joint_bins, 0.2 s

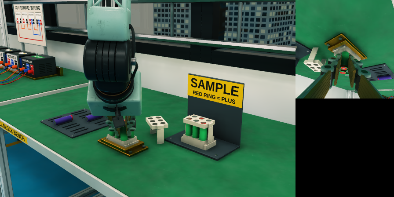R joints 75 47 140 -27 -51 -4, 330 -642 879, 50 -50 -71, 71 71 1, 20. Torso joints 153. Camera -346 -86 1231, 69 -67 -29, -70 -71 -2

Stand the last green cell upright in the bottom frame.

128 128 128 128 128 128 50 128
